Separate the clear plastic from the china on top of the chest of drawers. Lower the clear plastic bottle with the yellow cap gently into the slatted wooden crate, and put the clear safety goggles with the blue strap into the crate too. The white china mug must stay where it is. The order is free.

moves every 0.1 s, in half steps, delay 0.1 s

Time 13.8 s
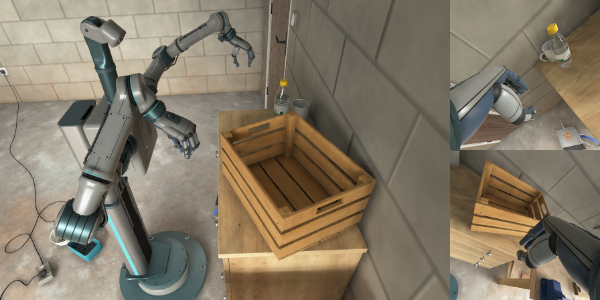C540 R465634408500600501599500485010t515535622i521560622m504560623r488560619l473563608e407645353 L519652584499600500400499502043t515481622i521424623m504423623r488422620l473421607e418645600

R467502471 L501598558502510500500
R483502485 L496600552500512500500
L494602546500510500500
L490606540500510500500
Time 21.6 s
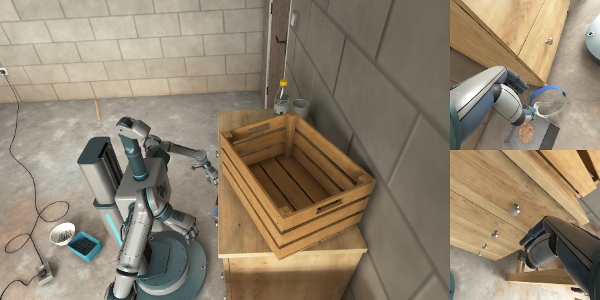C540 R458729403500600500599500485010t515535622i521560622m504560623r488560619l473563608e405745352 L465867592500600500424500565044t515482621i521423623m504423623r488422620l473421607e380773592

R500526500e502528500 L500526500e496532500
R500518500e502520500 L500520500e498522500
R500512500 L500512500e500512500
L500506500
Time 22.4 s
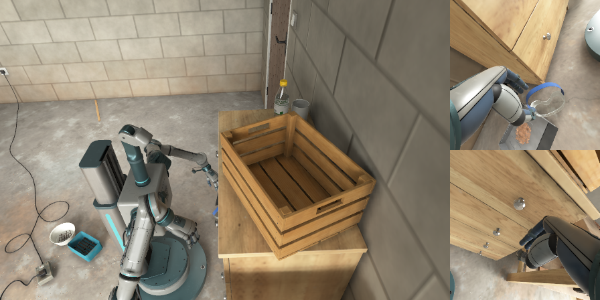C540 R458735403500600500599500485010t515535622i521560622m504560623r488560619l473563608e405749352 L465872592500600500424500565044t515482621i521423623m504423623r488422620l473421607e380779592

L510510494
L523522483
L539536472498502498500
L550548462498504496500e548540498
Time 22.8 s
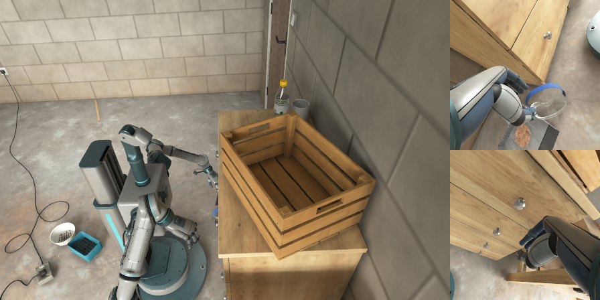C540 R458735403500600500599500485010t515535622i521560622m504560623r488560619l473563608e405749352 L470877588500600499425501566044t515482621i521423623m504423623r488422620l473421607e385781593

L554556462498504496500e550556488
L550562464498504496500e547564476
L537566472e539564468
L523566483e530558465
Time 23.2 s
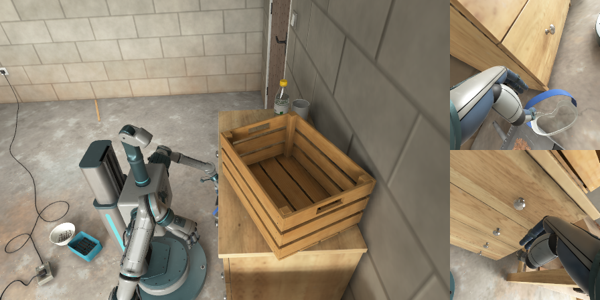C540 R458735403500600500599500485010t515535622i521560622m504560623r488560619l473563608e405749352 L480890581502600497426503568044t515482621i521423623m504423623r488422620l473421607e395794588

L510562492
L504552498
L500544498
L500534498
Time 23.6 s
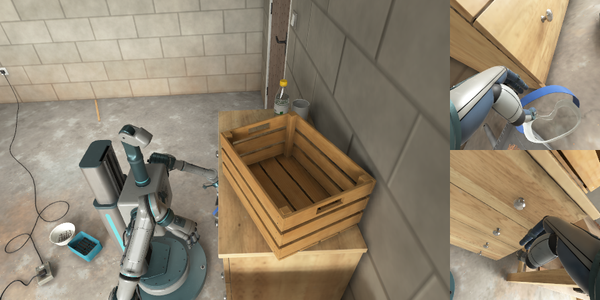C540 R458735403500600500599500485010t515535622i521560622m504560623r488560619l473563608e405749352 L482902579503600497427504568044t515482621i521423623m504423623r488422620l473421607e400803582

L500520500
hold
hold
Lt500495500i500505500m500505500r500506500l500512501
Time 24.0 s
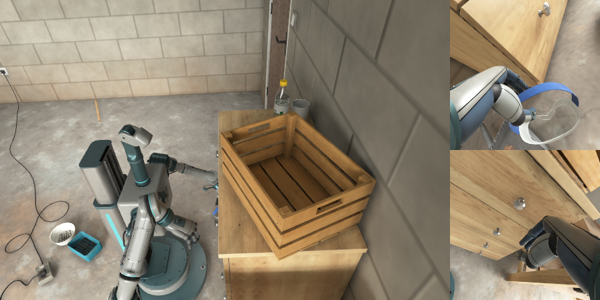C540 R458735403500600500599500485010t515535622i521560622m504560623r488560619l473563608e405749352 L482905579503600497426504568044t515482621i521423623m504423623r488422620l473421607e401804581

hold
Lm500505500r500506500
Lt500497500i500503500m500505500r500506500l500505500
Lt500497500i500503500m500505500r500506500l500505500
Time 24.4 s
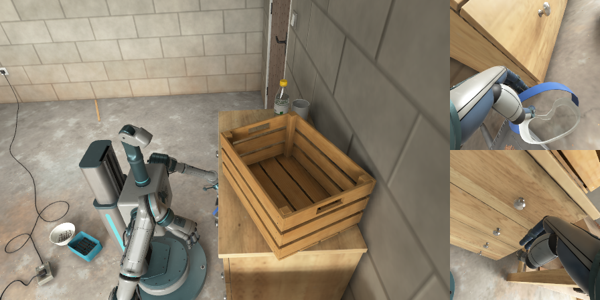C540 R458735403500600500599500485010t515535622i521560622m504560623r488560619l473563608e405749352 L482904579503600497426504568033t515477622i521428623m504429623r488430620l473433608e401804581

Lt500497500i500503500m500505500r500506500l500505500
Lt500496500i500503500m500505500r500506500l500505500
Lt500496500i500503500m500505500r500506500l500505500
Lt500496500i500503500m500505500r500506500l500506500
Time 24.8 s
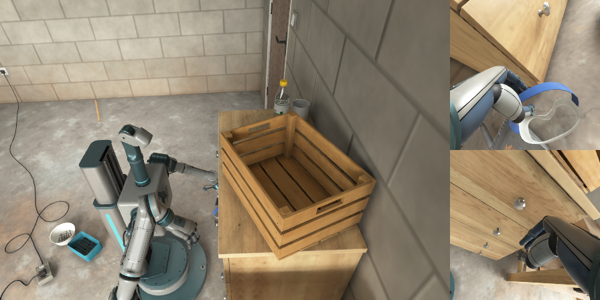C540 R458735403500600500599500485010t515535622i521560622m504560623r488560619l473563608e405749352 L482904579503600497426504568024t515473622i521432623m504436623r488438620l472439608e401804581

Lt500496500i500503500m500505500r500506500l500506499
Lt500496500i500503500m500505500r500506500l500505499
Lt500496500i500504500m500505500r500506500
Lt500496500i500504500m500505500r500505499l500501500
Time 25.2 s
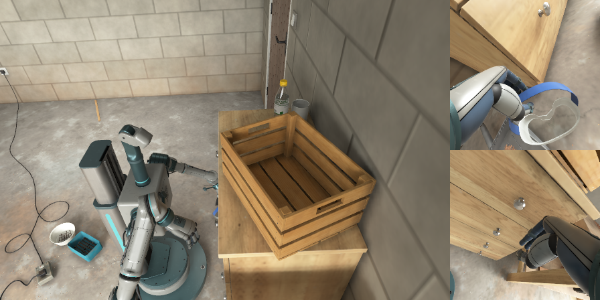C540 R458735403500600500599500485010t515535622i521560622m504560623r488560619l473563608e405749352 L482904579503600497426504568014t515468622i521436623m504442623r488445620l472446607e401804581

Lt500495500i500504499m500505500
Lt500495500i500504499m500505500
Lt500495500r500501500
Lt500495500i500500501
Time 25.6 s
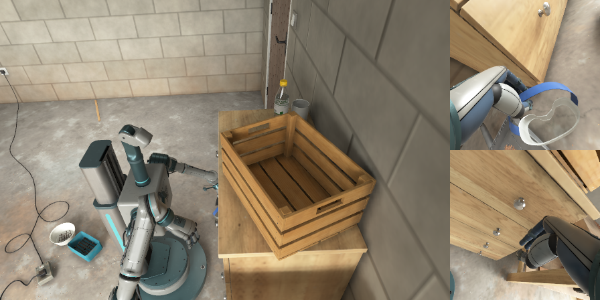C540 R458735403500600500599500485010t515535622i521560622m504560623r488560619l473563608e405749352 L482904579503600497426504568004t515463622i521441622m504448623r488448619l472446607e401804581

Lt500495500
Lt500499500i500496501r500499500
Lt501492497i500502500m500502499
Lt502484493i499508498m500505498
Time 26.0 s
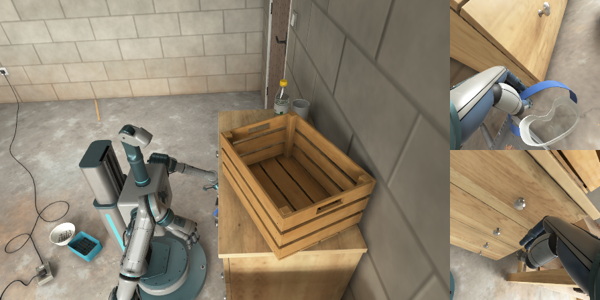C540 R458735403500600500599500485010t515535622i521560622m504560623r488560619l473563608e405749352 L482904579503600497426504568002t516460622i521438623m504449623r488448619l472446607e401804581

Lt502480490i499513496m500507497
L500498500l501502500
L500484502t501484493i500512497m501506497r500501500l501503499
L500466502t500486494
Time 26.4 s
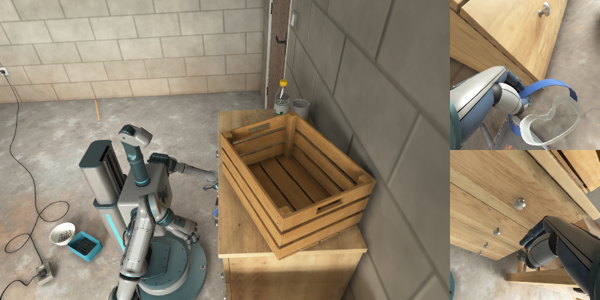C540 R458735403500600500599500485010t515535622i521560622m504560623r488560619l473563608e405749352 L481903580503600498426504568000t517455619i521440622m504451622r488448619l473446607e401803581

L498448502m501506497
L496438502i499513496l500501500e475458531
L492434508i499512496m500504498l500497501e473454529
L485436515l501501500
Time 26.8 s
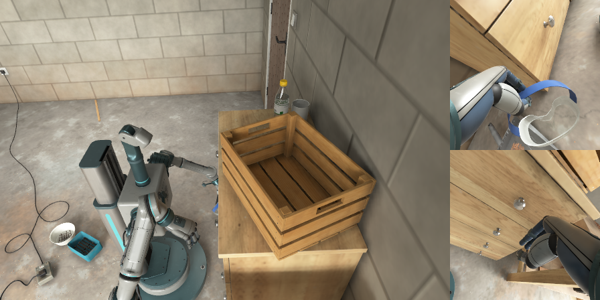C540 R458735403500600500599500485010t515535622i521560622m504560623r488560619l473563608e405749352 L481891581503600498426504568000t516456620i521441622m504452622r488448619l472446607e396794588

L473436527i499510497l502503499
L467440533
L471452529
L479468521t500486494i500511497l500501500
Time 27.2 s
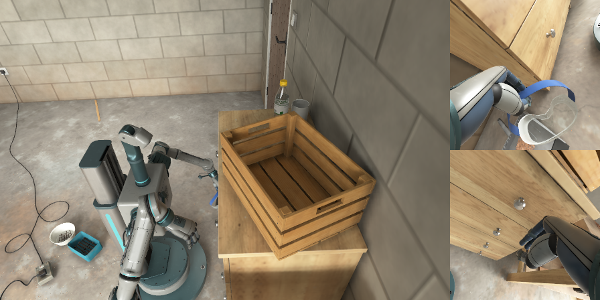C540 R458735403500600500599500485010t515535622i521560622m504560623r488560619l473563608e405749352 L475878587503600498426504568000t516456620i520441622m504452622r488448619l473447607e389783593

L489484513l500497501
Ll501501500
hold
hold
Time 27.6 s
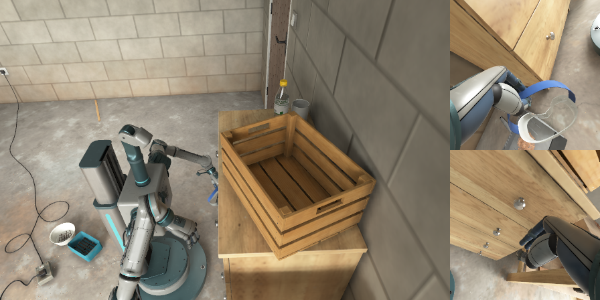C540 R458735403500600500599500485010t515535622i521560622m504560623r488560619l473563608e405749352 L473876588503600498426504568000t516457620i521441622m504452622r488448619l472446607e388781593

hold
R500496500 L500496500
R500490500e500490500 L500490500e498498496
R500484500e500484500 L500484500e498490496
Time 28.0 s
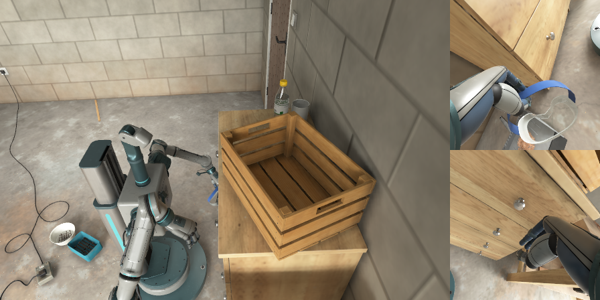C540 R458734403500600500599500485010t515535622i521560622m504560623r488560619l473563608e405748352 L473875588503600497426504568000t516457620i521441622m504452622r488448619l472446607e387781593

R500478500e500478500 L500478500e500480500
R500472500e500472500 L500472500e500472500
R500466500e500466500 L500464500e502464500
R500460500e498460500 L500458500t500486494l500503499e502458500
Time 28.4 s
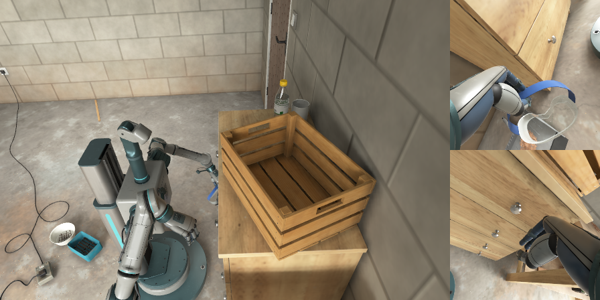C540 R458728403500600500599500485010t515535622i521560622m504560623r488560619l473563608e406742352 L473869588503600498426504568000t516457620i521441622m504452622r488448619l472446607e387775593

R500454500e500454500 L500454500e500454502
R500448500e502450500 L500448500e498452502
R500448500e502452500 L500448500e498452502
R500454500e500454500 L500452500e500454502
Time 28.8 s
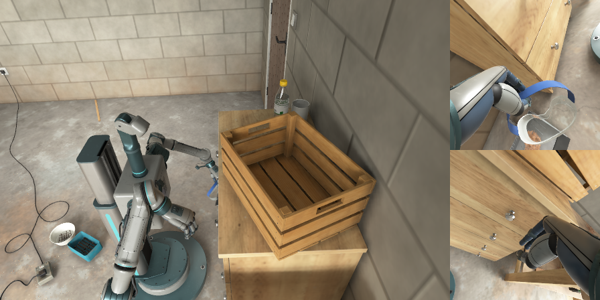C540 R458717403500600500599500485010t515535622i521560622m504560623r488560619l473563608e406731352 L473858588503600498426504568000t516457620i521441622m504452622r488448619l472447607e387765593

R500460500e500460500 L500460500e502458500
R500458500e500458500 L500458500e500456500
R500456500e500456500 L500456500t499486495m501503499l502502500e500456500
R500456500e500456500 L500456500e500456500
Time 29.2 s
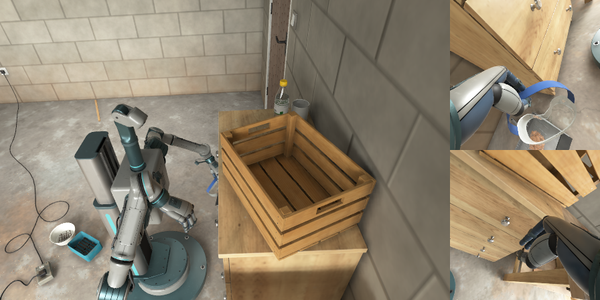C540 R458708403500600500599500485010t515535622i521560622m504560623r488560619l473563608e406722352 L473849588503600498426504568000t515457620i521441622m504452622r488448619l472447607e387755593

R500456500e500458500 L500456500e500456500
R500458500e500460500 L500458500e500458500
R500462500e500462500 L500460500e500460500
R500462500e498464500 L498462500e500462500
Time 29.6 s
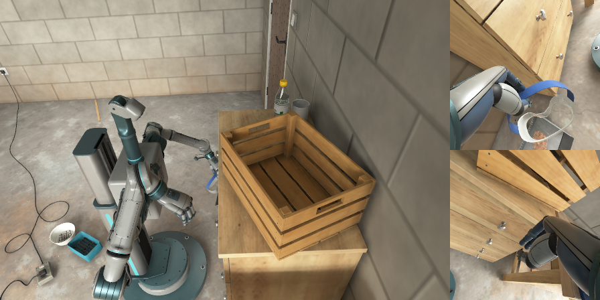C540 R458699403500600500599500485010t515535622i521560622m504560623r488560619l473563608e406713352 L473840588503600498426504568000t515458621i521442622m505452622r488448619l472447607e387746593

R500462498e498462500 L500462500e500460500
R500458498e500458500 L500458500e502458500
R500454500e500456500 L500454500e500454502
R498458500e500460500 L500458500e500458500
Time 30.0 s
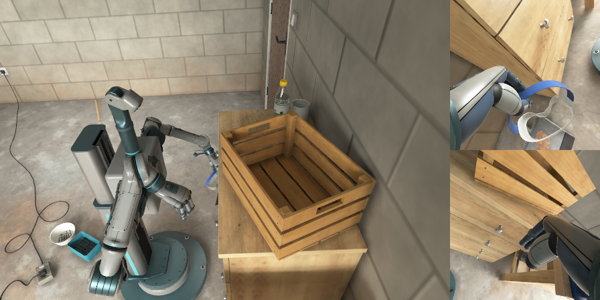C540 R459689403500600500599500485010t515535622i521560622m504560623r488560619l473563608e406704352 L473831588503600498426504568000t515458621i521442622m505452622r488448619l472447607e387737593

R500460500e500460500 L500458500e500460500
R500458500e500458500 L500458500e500458500
R500460500e500460500 L500460500t499484493m500502499e502458500
R500458500e500458500 L500456502e502456500
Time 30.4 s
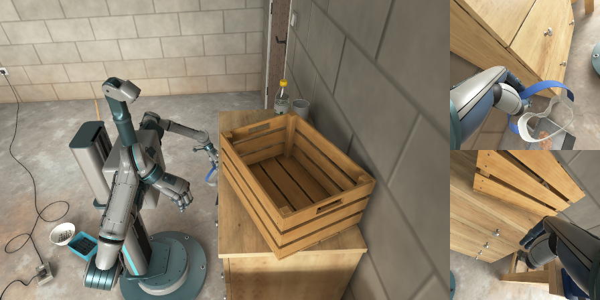C540 R458681403500600500599500485010t515535622i521560622m504560623r488560619l473563608e406695352 L473822588503600498426504568000t515458621i521442622m505452622r488448619l472447607e387728593

R500458500e500458500 L500456500e500456500
R500456500e500456500 L500456500e500458500
R500458500e500458500 L500458500e500460500
R500458500e500458500 L500458500e500458500
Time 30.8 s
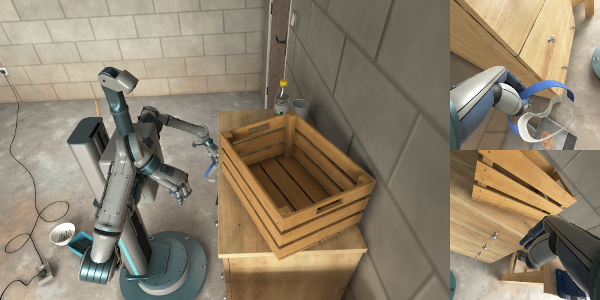C540 R458671403500600500599500485010t515535622i521560622m504560623r488560619l473563608e406686352 L473812588503600498426504568000t515458621i521442622m504452622r488448619l472447607e387719593

R500460500e500460500 L500460500e502458500
R500460500e500460500 L500458500e502458500
R500458500e500458500 L500458500t499485494i500511497e500458500
R500458500e500458500 L500458500e500458500
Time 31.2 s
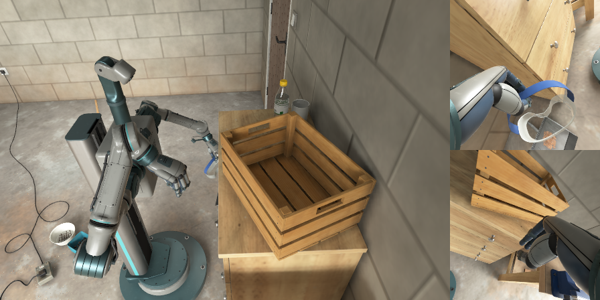C540 R458662403500600500599500485010t515535622i521560622m504560623r488560619l473563608e406677352 L473804588503600498426504568000t515458621i521442622m504452622r488448619l472447607e387710593

R500456500e500456500 L500454500e500456502
R500460500e500460500 L500458500e500458500
R500458500e500458500 L500458500e500458500
R500456500e500458500 L500458500e500458500
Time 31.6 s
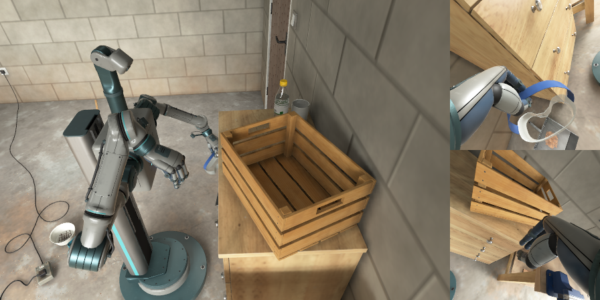C540 R458653403500600500599500485010t515535622i521560622m504560623r488560619l473563608e406668352 L473794588503600498426504568000t515458621i521442622m504452622r488448619l472447607e387701593

R500458500e500458500 L500458500e500458500
R498460500e498460500 L500460500e502458500
R500456500e500458500 L500456500e500456500
R500460500e500460500 L500458500e500458500
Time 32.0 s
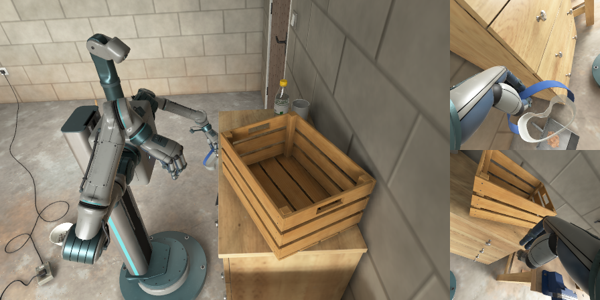C540 R458644403500600500599500485010t515535622i521560622m504560623r488560619l473563608e406658352 L473785588503600498426504568000t515458621i521442622m504452622r488448619l472447607e387692593

R500462500e498462500 L500462500e502460500
R500466500e498466500 L500466500e504464498
R500474500e498474500 L500474500e502470498
R500480500e498480500 L500480500e502478500
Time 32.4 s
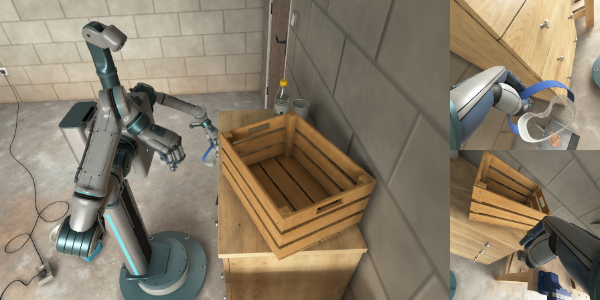C540 R458637403500600500599500485010t515535622i521560622m504560623r488560619l473563608e405651352 L473778588503600498426504568000t515458621i521442622m504452622r488448619l472447607e387684593

R500488500 L500486500e500486500
R500494500 L500492500
hold
hold
hold
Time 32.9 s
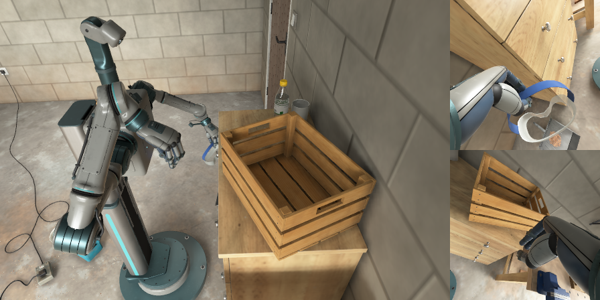C540 R458635403500600500599500485010t515535622i521560622m504560623r488560619l473563608e405649352 L473777588503600498426504568000t515458621i521442622m504452622r488448619l472447607e387682593

L502480500t500486494m500501499
L502460502
L504434504
L506412504e476464505
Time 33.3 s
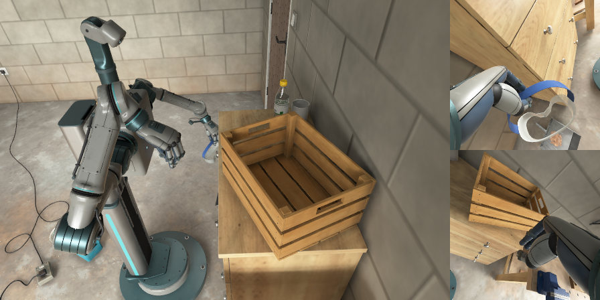C540 R458635403500600500599500485010t515535622i521560622m504560623r488560619l473563608e405649352 L474768589503600498426504567000t516458621i521442622m504452622r488448619l472447607e385677594

L508396504e474468501
L508390506e474470499
L508388506e478474499
L508388508e482478499
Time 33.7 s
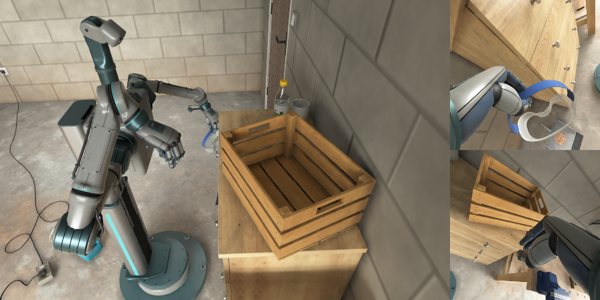C540 R458635403500600500599500485010t515535622i521560622m504560623r488560619l473563608e405649352 L476745590503600498426504568000t516458621i521442622m504452622r488448619l472447607e379671594

L508388506e490482500
L508386506
L508386504
L510388502
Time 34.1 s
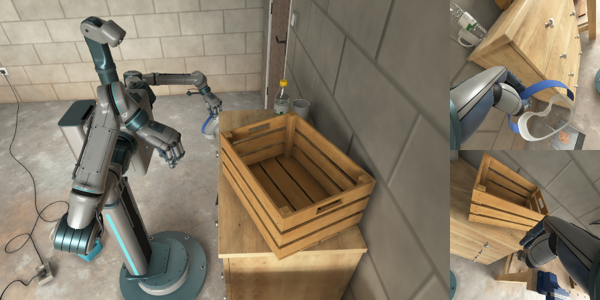C540 R458635403500600500599500485010t515535622i521560622m504560623r488560619l473563608e405649352 L477721591503600498426503568000t516458621i521442622m504452622r488448619l472447607e377667594

L512388495
L512388493
L513388487
L515388483
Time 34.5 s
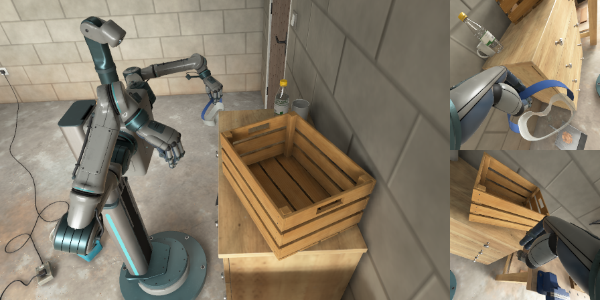C540 R458635403500600500599500485010t515535622i521560622m504560623r488560619l473563608e405649352 L480697590503600498426504568000t516458621i521442622m504452622r488448619l472447607e380663596

L517392479
L517392475
L519394469498498500500i499511496l502503499
L520396463
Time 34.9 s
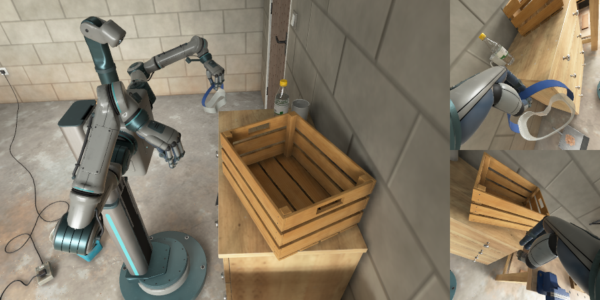C540 R458635403500600500599500485010t515535622i521560622m504560623r488560619l473563608e405649352 L484673584503600498426504567000t516458621i521442622m504452622r488448619l472447607e388659599

L522398457498496500500m500500501
L522400451
L524404445500496498500m500504498
L525408441500496498500
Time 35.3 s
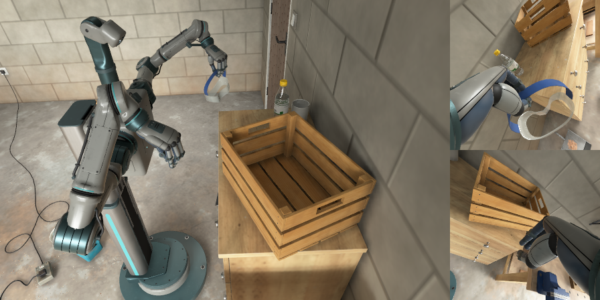C540 R458635403500600500599500485010t515535622i521560622m504560623r488560619l473563608e405649352 L489652574504600497424505565000t516458620i521444621m504452622r488448619l473447607e401654601

L525412437500496498500
L527416433498496500500
L527418429498496500500
L529420425500496498500
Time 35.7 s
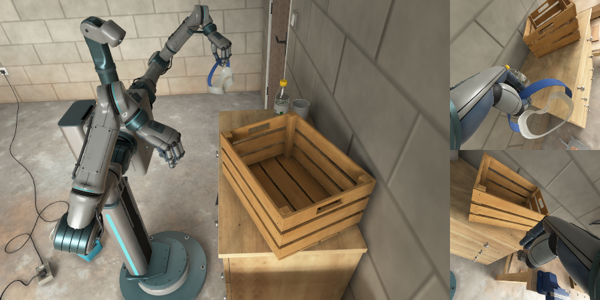C540 R458635403500600500599500485010t515535622i521560622m504560623r488560619l473563608e405649352 L495634560504600496422505563000t516458621i521444621m504453621r488448619l473448607e418646600

L528424419500496498500
L528430417500494498500
L530436413
L532442409498496498500
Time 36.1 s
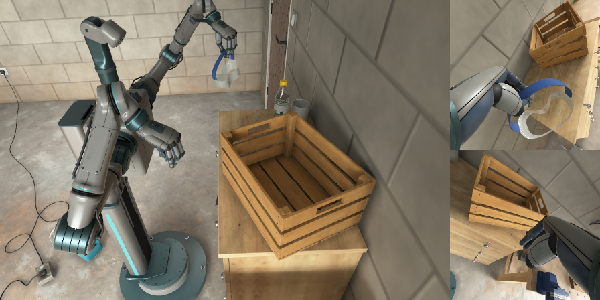C540 R458635403500600500599500485010t515535622i521560622m504560623r488560619l473563608e405649352 L501618542505600496420506560000t516458621i521444621m504453621r488448619l473448607e434635593

L532450405498496498500e562454451
L532456403e556458448
L532464401498500496500e550462446
L532470399498500494500e546466444
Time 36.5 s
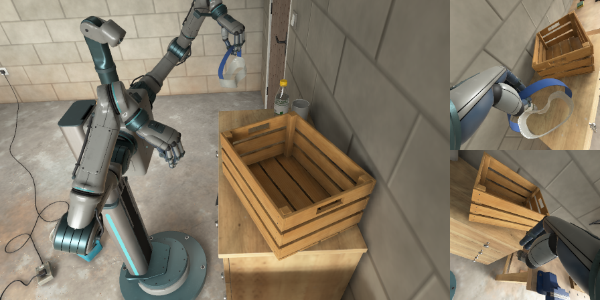C540 R458635403500600500599500485010t515535622i521560622m504560623r488560619l473563608e405649352 L508608521506600495420507559000t516458621i521444621m504453621r488448619l473448607e446625581

L533480396498500496500e545470440
L533486394498502496500e543474436
L533494392496502496500e539478436
L531498393e535482434
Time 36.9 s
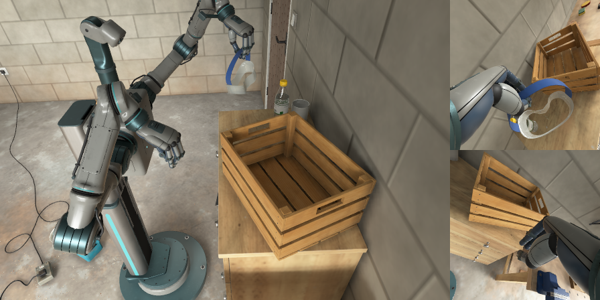C540 R458635403500600500599500485010t515535622i521560622m504560623r488560619l473563608e405649352 L516605498508600494420510560000t516458621i521444621m504453621r488448619l473448607e456618567

L531502395498500496500e531486433
L531504395498502494500l500502499e531488429
L531506395498502494500e527490425
L533506392e520490417
